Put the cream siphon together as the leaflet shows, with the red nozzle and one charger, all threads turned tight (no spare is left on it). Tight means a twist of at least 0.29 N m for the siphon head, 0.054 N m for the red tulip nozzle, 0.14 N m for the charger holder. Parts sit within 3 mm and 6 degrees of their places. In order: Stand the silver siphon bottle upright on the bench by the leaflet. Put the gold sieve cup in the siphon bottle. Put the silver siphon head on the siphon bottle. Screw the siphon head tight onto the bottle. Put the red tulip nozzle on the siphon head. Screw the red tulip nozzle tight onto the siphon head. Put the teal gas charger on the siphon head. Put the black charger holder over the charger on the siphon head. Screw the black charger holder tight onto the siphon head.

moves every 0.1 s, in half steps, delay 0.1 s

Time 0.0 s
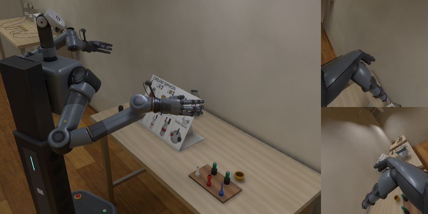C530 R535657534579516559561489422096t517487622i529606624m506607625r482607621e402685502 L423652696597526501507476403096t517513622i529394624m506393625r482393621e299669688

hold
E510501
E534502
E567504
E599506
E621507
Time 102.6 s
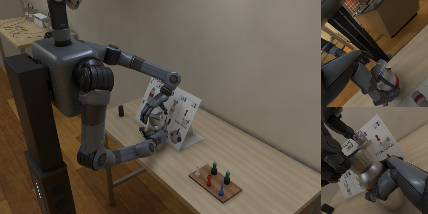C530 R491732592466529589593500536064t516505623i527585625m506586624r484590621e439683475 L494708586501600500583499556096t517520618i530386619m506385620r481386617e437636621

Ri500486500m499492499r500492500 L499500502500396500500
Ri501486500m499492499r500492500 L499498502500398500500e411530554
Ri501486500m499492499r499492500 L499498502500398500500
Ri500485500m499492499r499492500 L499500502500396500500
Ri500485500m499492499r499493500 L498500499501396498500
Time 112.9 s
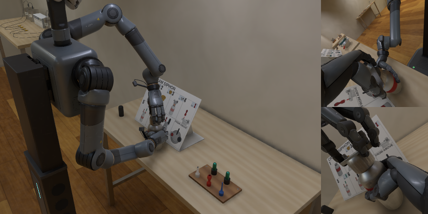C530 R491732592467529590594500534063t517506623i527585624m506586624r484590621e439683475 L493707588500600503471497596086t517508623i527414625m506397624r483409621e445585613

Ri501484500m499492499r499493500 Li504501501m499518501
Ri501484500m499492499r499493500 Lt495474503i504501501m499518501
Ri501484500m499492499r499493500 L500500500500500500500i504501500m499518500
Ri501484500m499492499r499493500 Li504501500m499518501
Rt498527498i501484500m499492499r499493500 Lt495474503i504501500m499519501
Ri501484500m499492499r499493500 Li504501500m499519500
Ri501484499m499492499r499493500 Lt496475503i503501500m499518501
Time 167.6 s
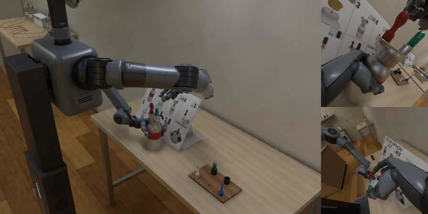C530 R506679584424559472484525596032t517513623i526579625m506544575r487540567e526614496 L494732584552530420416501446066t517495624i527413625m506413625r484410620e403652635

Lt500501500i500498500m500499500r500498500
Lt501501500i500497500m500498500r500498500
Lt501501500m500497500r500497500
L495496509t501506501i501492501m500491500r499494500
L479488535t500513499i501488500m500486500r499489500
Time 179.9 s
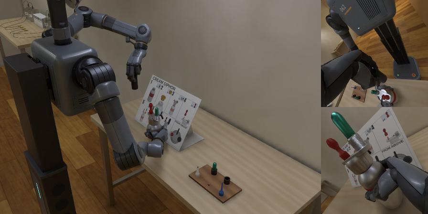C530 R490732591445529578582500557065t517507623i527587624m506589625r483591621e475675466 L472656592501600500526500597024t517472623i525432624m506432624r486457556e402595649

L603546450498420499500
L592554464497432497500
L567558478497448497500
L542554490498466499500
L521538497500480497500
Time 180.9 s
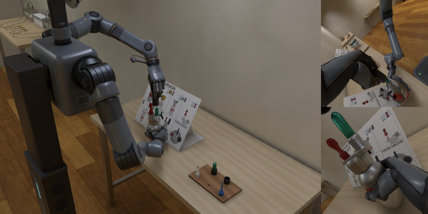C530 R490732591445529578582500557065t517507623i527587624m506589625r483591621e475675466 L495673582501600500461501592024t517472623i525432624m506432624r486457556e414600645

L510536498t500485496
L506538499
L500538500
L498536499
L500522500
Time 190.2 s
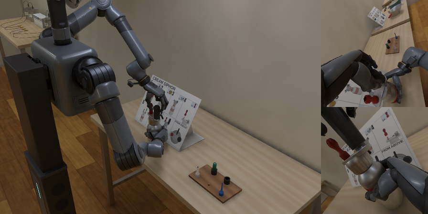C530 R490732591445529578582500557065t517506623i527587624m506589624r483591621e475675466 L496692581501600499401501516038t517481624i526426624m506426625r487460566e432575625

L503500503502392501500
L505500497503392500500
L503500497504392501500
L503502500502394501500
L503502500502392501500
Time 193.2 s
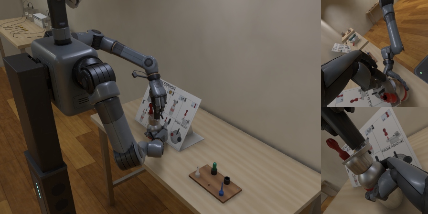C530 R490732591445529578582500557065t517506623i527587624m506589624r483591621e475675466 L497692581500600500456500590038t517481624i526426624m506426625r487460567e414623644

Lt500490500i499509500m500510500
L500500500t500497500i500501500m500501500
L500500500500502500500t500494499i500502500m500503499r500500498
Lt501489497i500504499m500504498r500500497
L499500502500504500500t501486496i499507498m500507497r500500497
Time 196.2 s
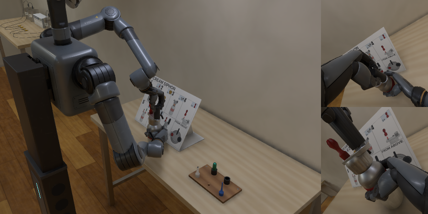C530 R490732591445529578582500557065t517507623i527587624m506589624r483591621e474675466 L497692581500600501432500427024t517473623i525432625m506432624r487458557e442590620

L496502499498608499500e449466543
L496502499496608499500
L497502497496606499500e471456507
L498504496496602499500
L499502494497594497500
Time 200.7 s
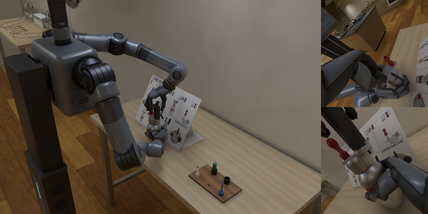C530 R490732591445529578582500557065t517507623i527587624m506589624r483591621e475675466 L497692581500600500600500508038t517481624i526426625m506426625r487460567e448618611

L500500503500394500500
L500498500500392500500
L499498502500392500500
L499498502500394500500
L499498502500394500500
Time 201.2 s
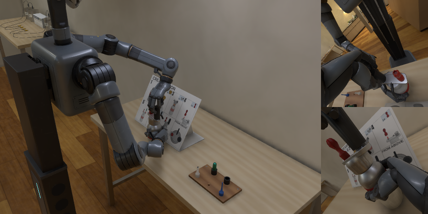C530 R490732591445529578582500557065t517507623i527587624m506589624r483591621e475675466 L497692581499600500547500588038t517481624i526426625m506426625r487460567e435625628

L500500500500392500500
L498500499501392498500
L498498499501404498500
L498496496498446499500
L500498497498484499500
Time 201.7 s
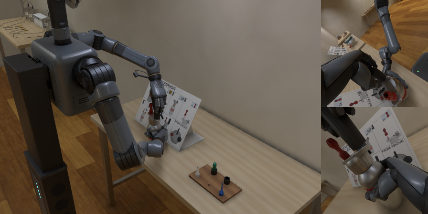C530 R490732591445529578582500557065t517507623i527587624m506589624r483591621e475675466 L497692582499600500459499591038t517481624i526426625m506426625r487460567e415623643

hold
hold
Lt500495500i500504500m500504500
Lt500490500i499509500m500509500
Lt500497499i500501500m500501500
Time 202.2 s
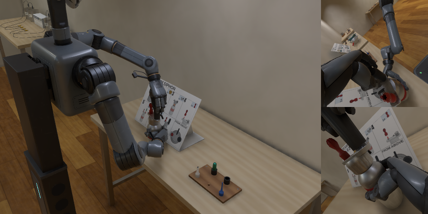C530 R490732591445529578582500557065t517507623i527587624m506589624r483591621e475675466 L497692581499600500456500590034t517479624i526428625m506428625r487460567e414623644

L501500498500502500500t500493498i500503499m500503499r500500498
L500500500t501488496i500505498m500504497r500500497
L499500502500504500500t501483495i499509498m500508497r500500497
L499500502501516498500t501486496r500500497
L500498500501534498500t501486496i499510498m500508498r500500497
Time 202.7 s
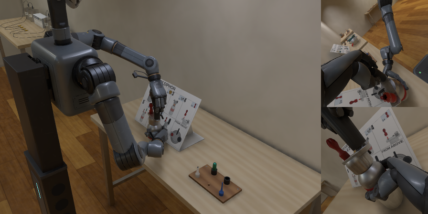C530 R490732591445529578582500557065t517507623i527587624m506589624r483591621e475675466 L497692581499600500459500591024t517471622i526430624m506431624r487460564e414623644

L500500500500564500500r500500497
L500500500500590500500t501485496m500508498r500500497
L500500500498602499500r500500497
L500502497498604499500
L498502499500604500500
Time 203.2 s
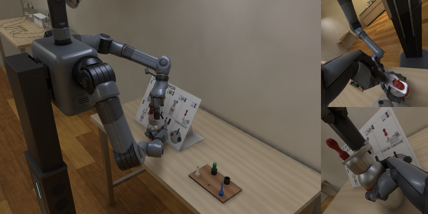C530 R490732591445529578582500557065t517507623i527587624m506589624r483591621e474675466 L497692581500600499529501596023t517471622i526431624m506432624r487460559e426626636

L497502497501604498500t502484496r500499498
L497502497501606498500
L497502500501604498500
L497502500501604498500r500498499
L497504500501606498500
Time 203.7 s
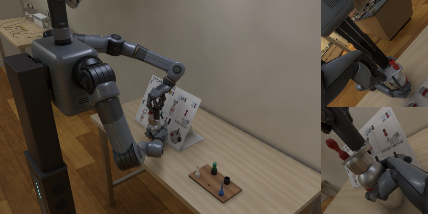C530 R490732591446529579582499557065t517507623i527586624m506589624r483591621e474676466 L497692581500600499595500531023t517472623i525432624m506432624r487459557e444622618

L497504500501606498500
L497504500501606498500
L497504500501606498500
L497504500501602498500
L496504502501576498500
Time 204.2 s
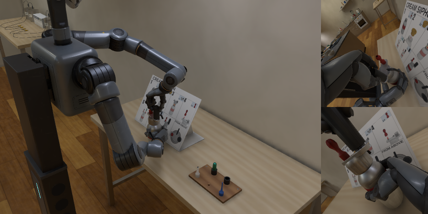C530 R490732591446529579582500557065t517507623i527586624m506589624r483591621e474676466 L497692581500600499579500439023t517472623i525432624m506432624r486457556e450613609

L496504502501550498500
L497504503500538500500
L497504503500536500500
L497504503500536500500
L499504502498540499500
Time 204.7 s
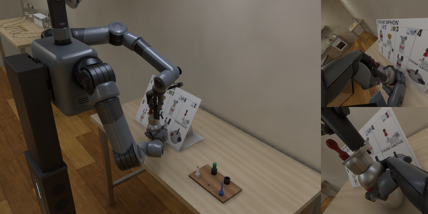C530 R490732591445529578582500557065t517507623i527586624m506589624r483591621e474676466 L497692581499600500545500411023t517472623i525432624m506433624r486457556e450606610

L499504502500562497500
L499504502500588497500
L496504502500602497500
L496502502498606499500
L496502502498606499500
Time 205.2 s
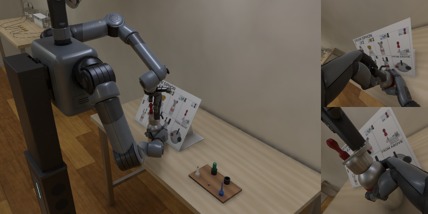C530 R490732591445529578582500557065t517507623i527587624m506589624r483591621e474675466 L497692581500600500476500403023t517472623i525432624m506433624r486457556e447597614

L499502502498606499500
L499502502498606499500
L497502500497606497500
L497500500497606497500e450464539
L497502500497606497500
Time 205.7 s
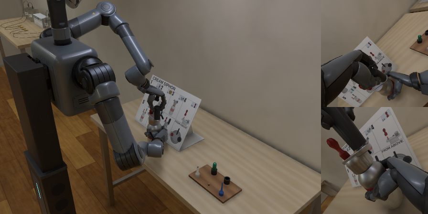C530 R490732591445529578582500557065t517507623i527587624m506589624r483591621e475675466 L497692581499600501407499464023t517472623i525432624m506433624r486457556e436585625

L498502499497598497500e478456498
L498502496497592500500
L499502492497584500500
L502502494497576497500
L498502496496564499500
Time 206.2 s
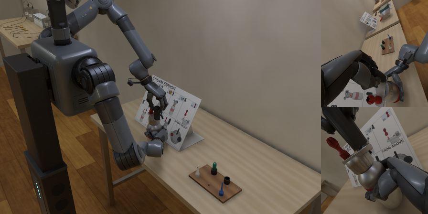C530 R490732591445529578582500557065t517507623i527587624m506589624r483591621e475676466 L497692581500600501411500546023t518472623i525432624m506433624r486457556e435571617

L496502499497548500500
L494502501497540500500
L493502499499540502500t498484495m500505498
L495502496499532502500
L497502495497522503500
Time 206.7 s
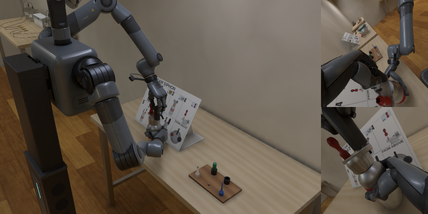C530 R490732592446529579582500557065t517507623i527586624m506589624r483591621e474676466 L497692582501600501438499578023t520471623i526431624m506433624r486457556e441569605

Ri498490500m501496499 L497502495496516502500t496484495
Ri498490500m501496499 L495502496497514500500
R499500502500500500500i498490501m501496500 L500500503500496500500
hold
Lt495485495
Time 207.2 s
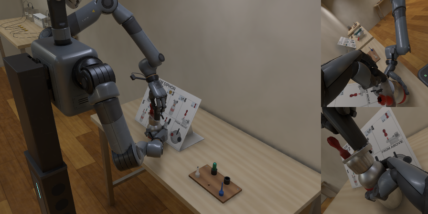C530 R490732591446529579583499556065t518507623i527587625m506590624r483591621e473676466 L497692582500600500442500582023t519471623i526431624m506432624r486457556e442570604

Ri498489500m501496500
Ri498489500m501496500 L501500498500502500500
Rt500510500i499494500m501498500r500499500 Lt498491498i500506499m500504499
Rt500502500i500499500m500499500r500499500 Lt500498500i500501500m500501500
Rt500499500i500501500m500501500r500501500 Lt500501500i500499500m500499500
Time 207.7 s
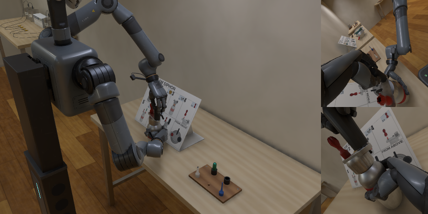C530 R490732591446529579583500556066t518506623i527587625m506590624r483591621e473676466 L497692582500600501442499581024t519472623i526430625m506432624r486457556e442570604

Rt500499500i500502500m500502500r500502500 Lt500501500i500498500m500498500
R501500498499500502500t500499500i500502500m500503500r500503500 L498492499500502500500t499501500i500498500m500497500
Rt500498500i500503500m500503500r500503500 L498472499t499502500i500497500m500497500
R506496492500500500500t500492500i501508500m500507500r499507500 L500448500500500500500t499509500i501493500m500493500r500501503
R519490471501498498500t500487499i501513499m500511500r499509500 L501426498t499517500i501488500m500488500r500501505
R535482448t500482497i501513499m500513501r499511500 L500418497t499521500i501484500m500484500r500501505
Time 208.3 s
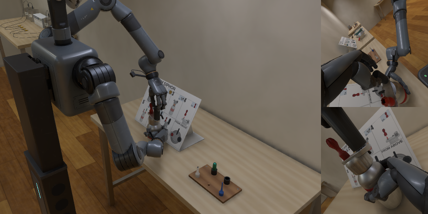C530 R491732591446529579583501556076t518501623i528592625m506594624r483595621e474676466 L497686582500600501443499582033t518476623i526426625m506427624r486458557e440565602

R546468432t499489498m500509500 L500424497m500487500r500501506
R550458427t499496499i500504499 L501442498t499508500m500492500r500501505
R547450430r500502500 L500470500r500501504
R541450441r500501500 L499492502
R531458456 Lr500500501
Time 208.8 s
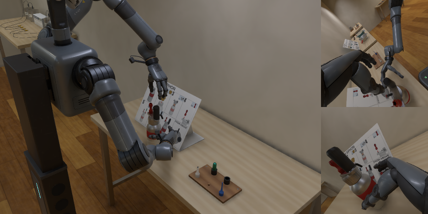C530 R502723574446529579582500557096t517486621i529604624m506607624r482607621e482664452 L497670581500600501442499582070t517497623i527410625m506410624r487459565e433554597

R523470469 Lr500500501
R510486485
hold
R500500500501500498500
hold
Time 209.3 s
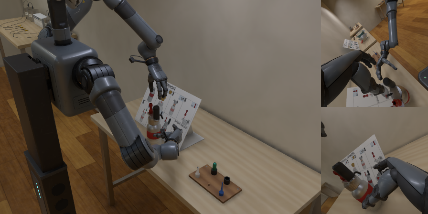C530 R507717567446529579582500557096t517487622i529603624m506607624r482607621e485656446 L497670581500600501442499582070t517497624i527410625m506410624r487460567e433554596

hold
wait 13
Ri500502499
hold
hold
hold
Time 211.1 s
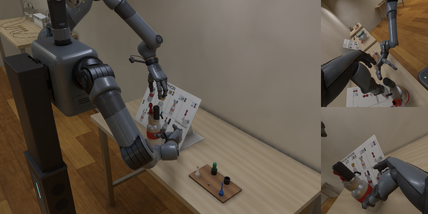C530 R507717567446529579582499557096t517487622i529602625m506607624r482607621e485657446 L497670581500600501442499582070t517497624i527410625m506410624r487460567e433554596

hold
hold
hold
hold
hold
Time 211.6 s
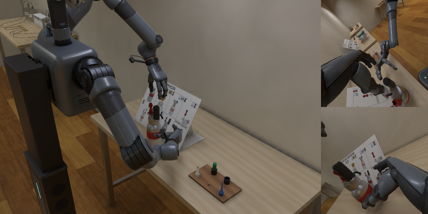C530 R507717567446529579582499557096t517487622i529602625m506607624r482607621e485657446 L497670581500600501442499582070t517497624i527410625m506410624r487460567e433554596

hold
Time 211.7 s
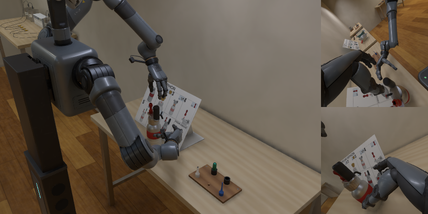C530 R507717567446529579582499557096t517487622i529602625m506607624r482607621e485657446 L497670581500600501442499582070t517497624i527410625m506410624r487460567e433554596

hold
hold
hold
hold
hold
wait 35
done
